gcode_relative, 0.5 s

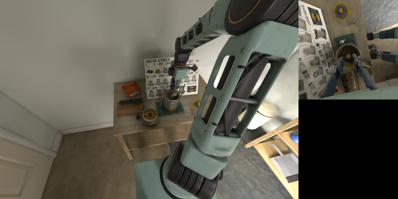R 464 -116 184, -1 1 -100, -100 -2 1, 35. Base. Head -10 50. Camera -4 121 692, 63 -11 -77, -17 -98 0

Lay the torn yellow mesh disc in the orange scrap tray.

G91 G1 X0.1 Y-0.4 Z-31.1
